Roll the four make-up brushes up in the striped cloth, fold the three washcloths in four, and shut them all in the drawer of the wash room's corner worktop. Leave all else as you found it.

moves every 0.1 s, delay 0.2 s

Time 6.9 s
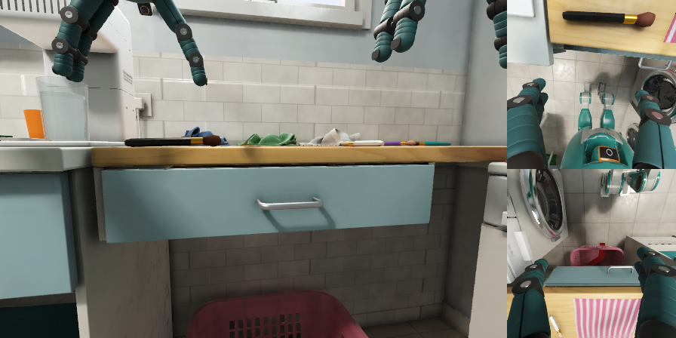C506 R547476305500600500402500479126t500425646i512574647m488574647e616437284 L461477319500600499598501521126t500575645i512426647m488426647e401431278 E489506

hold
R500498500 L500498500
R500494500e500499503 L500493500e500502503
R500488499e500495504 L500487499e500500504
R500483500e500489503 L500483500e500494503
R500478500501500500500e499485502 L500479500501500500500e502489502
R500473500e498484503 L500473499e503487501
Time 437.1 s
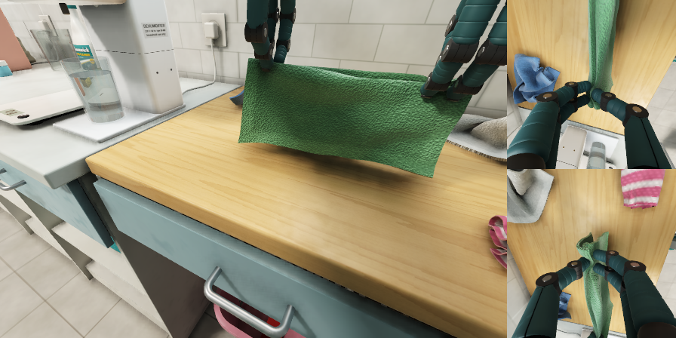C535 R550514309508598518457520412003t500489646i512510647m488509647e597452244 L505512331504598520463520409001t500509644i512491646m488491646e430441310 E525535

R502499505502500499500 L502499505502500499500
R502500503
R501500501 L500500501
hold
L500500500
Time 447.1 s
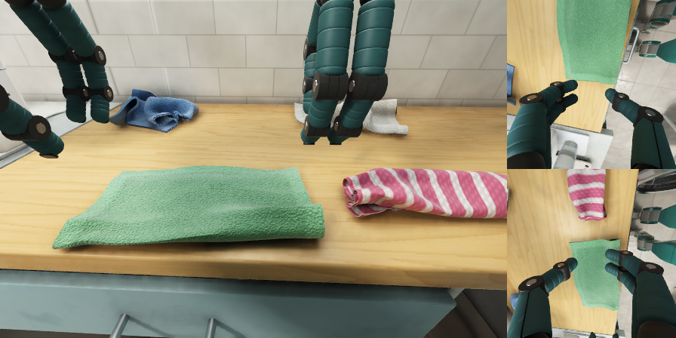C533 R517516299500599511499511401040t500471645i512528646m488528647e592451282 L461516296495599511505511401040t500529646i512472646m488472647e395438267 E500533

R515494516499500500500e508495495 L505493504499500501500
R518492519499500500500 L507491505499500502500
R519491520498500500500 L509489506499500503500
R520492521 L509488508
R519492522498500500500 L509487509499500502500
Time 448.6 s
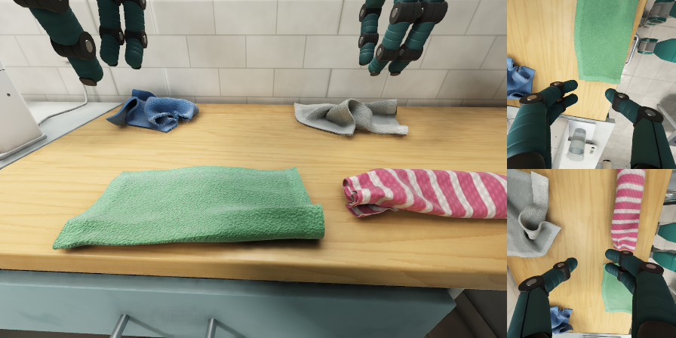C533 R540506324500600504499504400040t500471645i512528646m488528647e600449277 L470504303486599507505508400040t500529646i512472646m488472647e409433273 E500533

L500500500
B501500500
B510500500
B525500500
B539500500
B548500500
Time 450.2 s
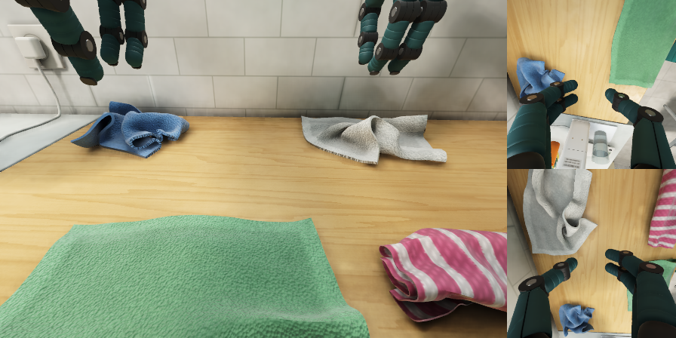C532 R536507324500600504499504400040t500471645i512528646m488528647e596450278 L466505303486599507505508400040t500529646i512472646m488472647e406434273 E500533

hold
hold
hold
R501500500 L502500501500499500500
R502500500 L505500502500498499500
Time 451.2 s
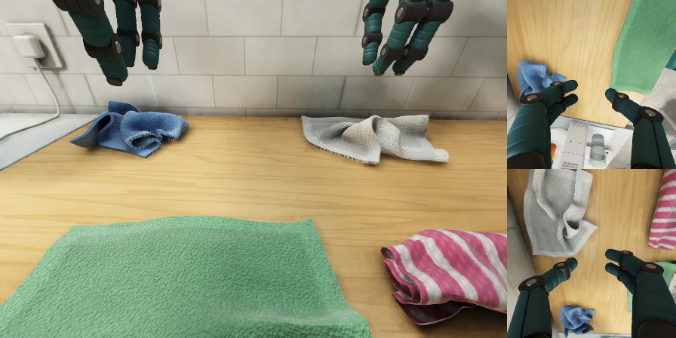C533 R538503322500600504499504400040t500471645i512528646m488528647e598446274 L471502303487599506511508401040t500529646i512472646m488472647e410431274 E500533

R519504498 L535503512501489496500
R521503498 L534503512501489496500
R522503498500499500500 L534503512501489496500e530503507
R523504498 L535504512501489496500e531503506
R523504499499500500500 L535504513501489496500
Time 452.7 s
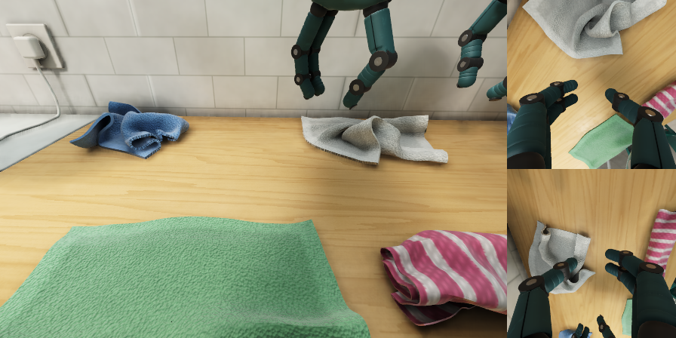C533 R572510319500600501500501400040t500471645i512528646m488528647e618449258 L526515323502600506564504423040t500529646i512472646m488472647e461447282 E500533

R511502499 L524515510501494498500
R508501499 L520512508501495498500
R505501500 L512507506501497499500
R502500500 L506504503
hold
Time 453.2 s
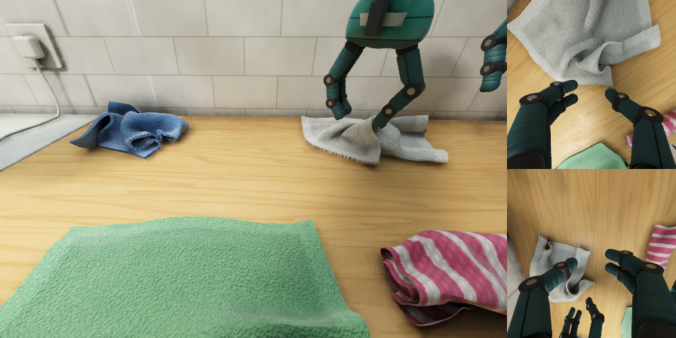C533 R580511319500600500500500400040t500471645i512528646m488528647e620450255 L540523328504600507572502431040t500529646i512472646m488472647e483459274 E500533

R500500500
hold
hold
L500501501
L500503501e498501502
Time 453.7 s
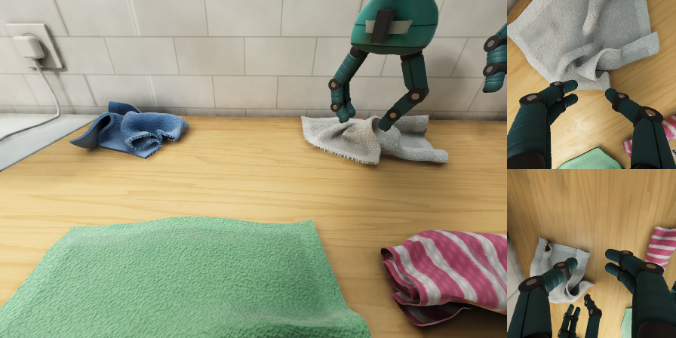C533 R581511319500600500500500400040t500471645i512528646m488528647e621450255 L542524329504600508573502431040t500529646i512472646m488472647e488461270 E500533

L501508499e497502503
L501511500e499506501
L501514499e502509497
L500518499e505512495
L500517500e507512493
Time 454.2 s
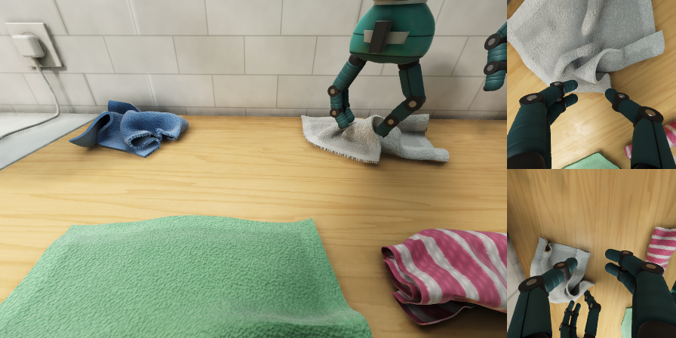C533 R581511319500600500500500400040t500471645i512528646m488528647e621449255 L542528329504600508573502431040t500529646i512472646m488472647e488462271 E500533

L500517499e507513493
L500512500e504509495
L500508499e502505498
L500506499e503505496
L500504500e505504495
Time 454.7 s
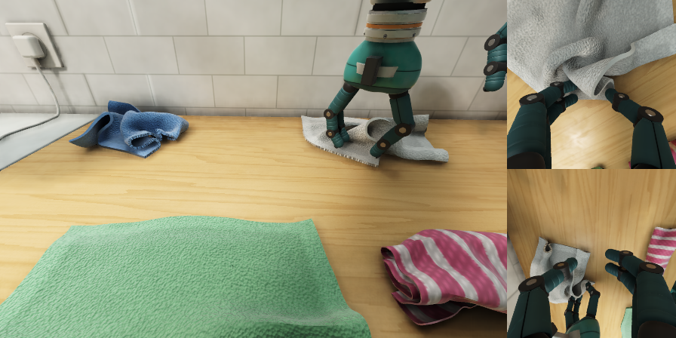C533 R581511319500600500500500400040t500471645i512528646m488528647e621449255 L542536329504600508573502431040t500529646i512472646m488472647e490469268 E500533

L500503500e497501502
L500502499e489496509
Le491497507
hold
R500500500
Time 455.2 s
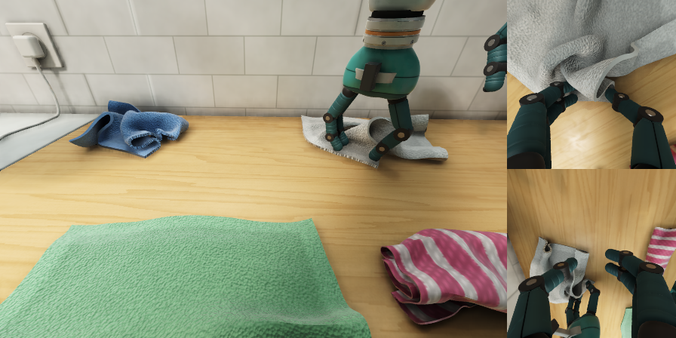C533 R581511319500600500500500400040t500471645i512528646m488528647e621450255 L542537328504600508573502431040t500529646i512472646m488472646e490469269 E500533

hold
Lt500496500i500504500m500504500
L499502500t500495500i500505500m500505500
L498502501t500495500
L499502502t500495500i500505500m500505500e504503496
L499502502t500495500i500505500m500504500e510505491
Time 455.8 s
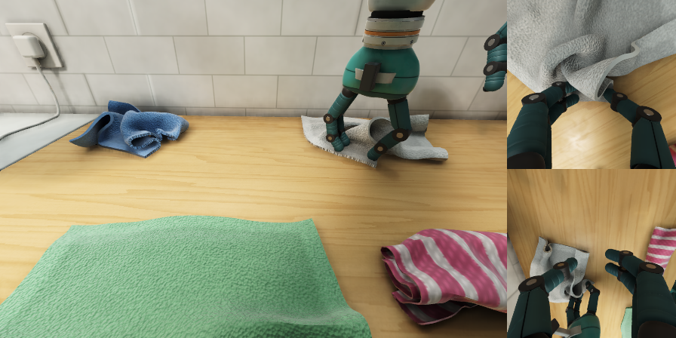C533 R581511319500600500500500400040t500471645i512528646m488528647e621450255 L542537328504600508573502431034t500526646i512475646m488475646e489469269 E500533

L499502502t500495500i500505500m500504500
Lt500495500i500505500m500504500
L498502501t500495500i500505500m500504500e496499503
L498502502t500495500i500505500m500504500e495499503
L498502502t500495500i500505500m500504500e503503497
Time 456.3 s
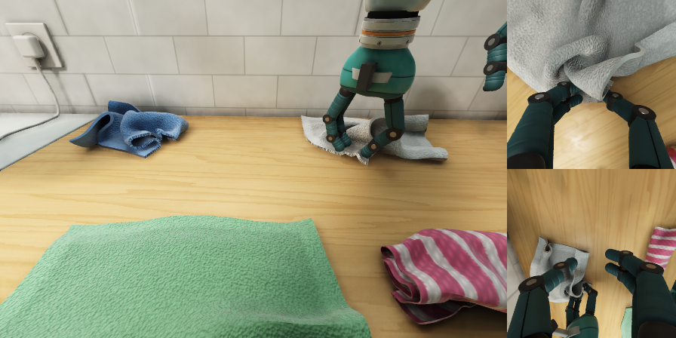C533 R581511319500600500500500400040t500471645i512528646m488528647e621449255 L541537329504600508573502431022t500520646i512481647m488480646e491470267 E500533

L498502501t500495500i500505500m500504501e509506491
L499502501t500495500i500505500m500503501e505504494
L499502501t500495500i500505500m500504500e498500501
L498503501t500495500i500505500m500505500e492498506
Lt500495500i500506500m500505500e489497508
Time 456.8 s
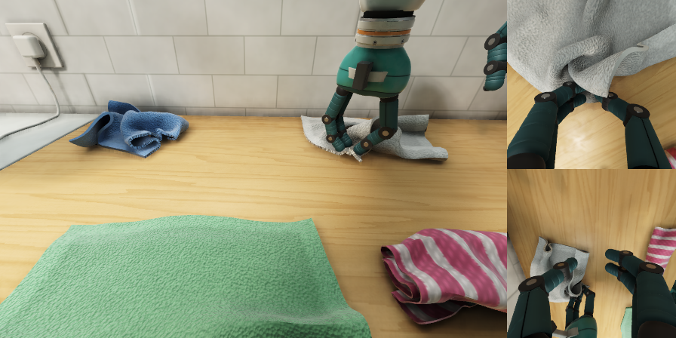C533 R581511319500600500500500400040t500471645i512528646m488528647e621449255 L540537330504600508573502431008t500512645i512489647m488485647e493471266 E500533

L498503500t500494500i500506500m500505500
L499503500t500499499i500507499m500505500e497500502
Li500508499m500506500e500502499
Lm500506500
Lm500504499
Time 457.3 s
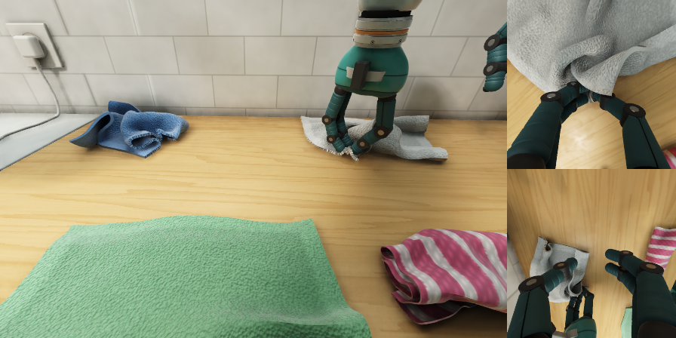C533 R581511319500600500500500400040t500471645i512528646m488528647e621450255 L540537330504600508573502431003t500510647i512492648m488489647e489469269 E500533

Lt500492497i500506497m500504498
Lt500487495i500509495m500507496
Lt500483493i500512494m500510496
Lm500510496
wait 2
L500502499
L500500499500501500500
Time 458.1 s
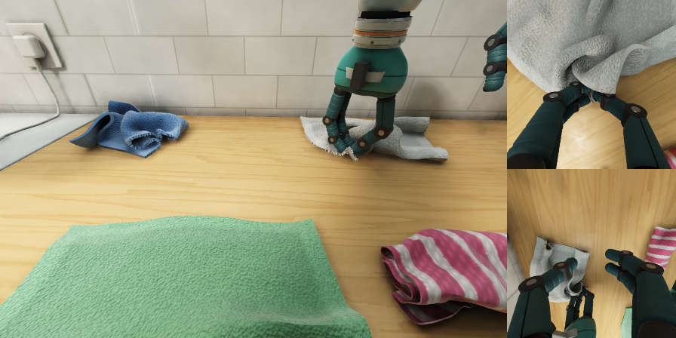C533 R581511319500600500500500400040t500471645i512528646m488528647e621450255 L539537330504600508573502431000t500511646i512496647m488492646e489470269 E500533

L499497498500503500500
L496493496500504501500
L492490494499505501500
L489490492499507501500
L487492490499508502500
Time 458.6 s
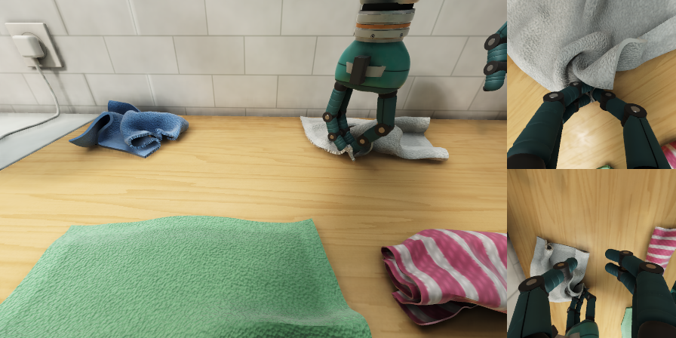C533 R581511319500600500500500400040t500471645i512528646m488528647e621449255 L538535329504600508569503428000t500510646i512496647m488492646e483466274 E500533

L484495489500508502500
L481498489500509502500
L479499488499509502500
L479499487498509502500e475487507
L479498487499509502500e476487505
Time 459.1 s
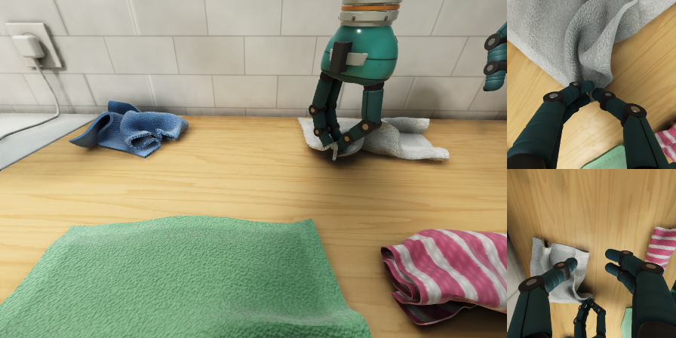C533 R581511319500600500500500400040t500471645i512528646m488528647e621449255 L530532323501600507557505418000t500510646i512496647m488492647e468458281 E500533

L480498488499509502500
L480499488499510502500
L480501487499509502500
L479499488499509502500
L479498488499509502500
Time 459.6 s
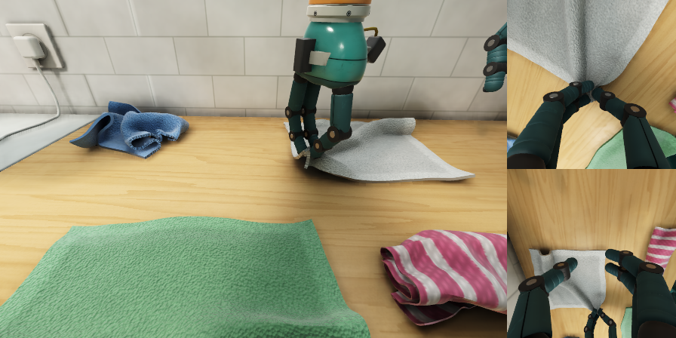C533 R581511319500600500500500400040t500471645i512528646m488528647e621450255 L518531316499600506542506409000t500510646i512496648m488492647e454452284 E500533

L480499488499509503500
L480499488500509503500
L481499489500509502500
L483499490499508501500
L488500492499505501500
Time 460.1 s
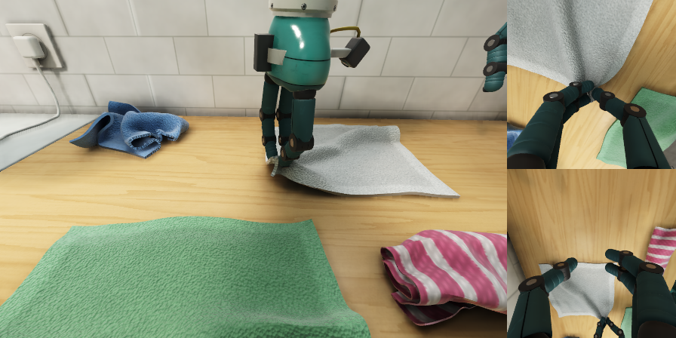C533 R581511319500600500500500400040t500471645i512528646m488528647e621450255 L507530310496600506525507403000t500509646i512496648m488492647e443448285 E500533

L493500495499503501500
L497500498
L499500500500501501500
hold
hold
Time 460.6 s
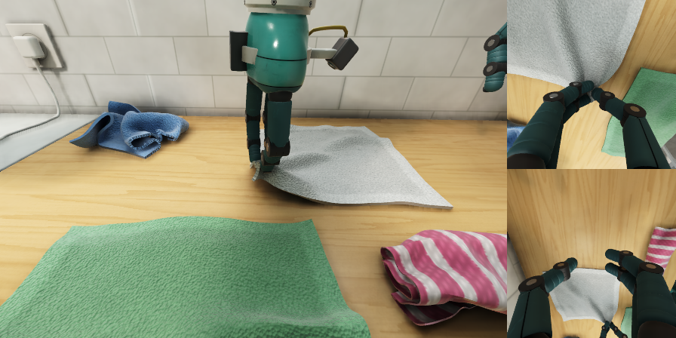C533 R581511319500600500500500400040t500471645i512528646m488528647e621450255 L502530307495600505518506402000t500509646i512496648m488493647e437447285 E500533

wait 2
R499501500 L500501499
R497502501 L499504498
R496502502 L499506497
R495503502 L499508497
R493504503 L500509496
R492506503 L500508496
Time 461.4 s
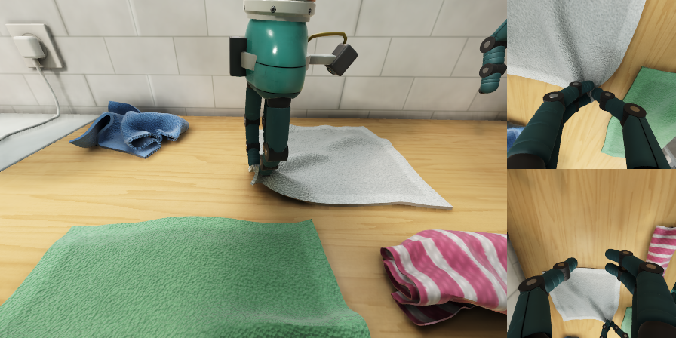C533 R580512319500600500500500400040t500471645i512528646m488528647e620450256 L502532306494600505517506402000t500509646i512496648m488492647e437447285 E500533

R491506504 L500506497
R491506504 L499504498
R492505504 L499503499
R495503502
hold
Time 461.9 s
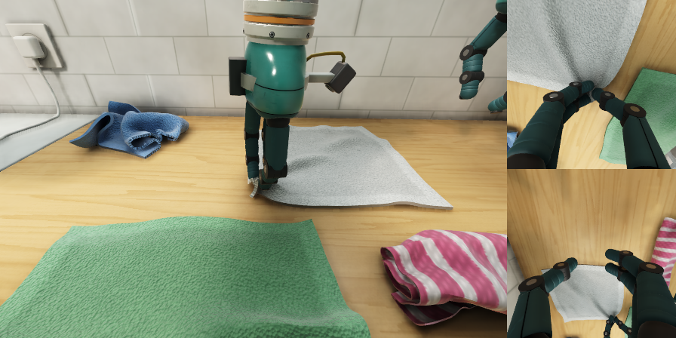C533 R575515321500600500500500400040t500471645i512528646m488528647e618452259 L502535304495600505517506402000t500509646i512496648m488492647e437449285 E500533

R500501500
hold
R500500500
hold
R498501501 Lt500489494i500509495m500507496
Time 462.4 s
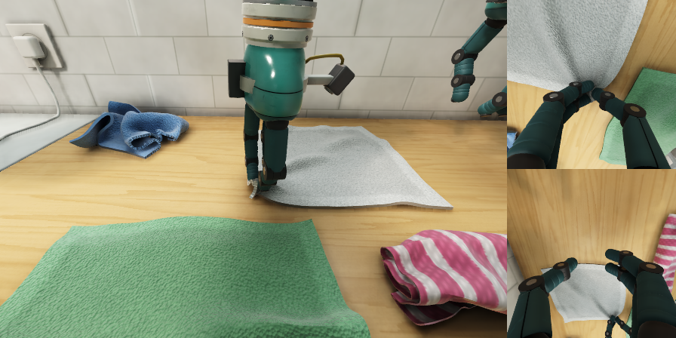C533 R574516321500600500500500400040t500471645i512528646m488528647e617452260 L501536304495600505517506402000t500509646i512496648m488492647e437449285 E500533

R494504502e496498504 Lt500501498i500496498m500496499
R491506503500501500500 Lt500515500i500482499m500484500
R490505504 Lt500519501i500479500m500481501
R490506504 Lt500518501i500480501m500484501
R491506504 Lt500509500i500489500m500492500
R491506504 L500499500t500503500i500496500
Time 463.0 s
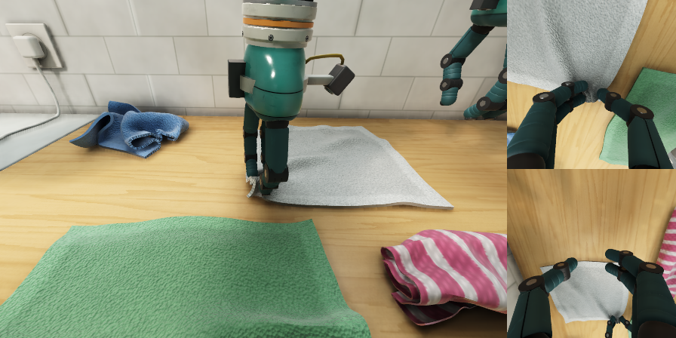C533 R570517323500600500499500400040t500471645i512528646m488528647e615452262 L501536304495600505517506402022t500520645i512483646m488480647e437449285 E500533

R491506504
R490506504500501500500 L500496500
R490506504 L500492501
R491506504 L500488502
R491506504 L500486503
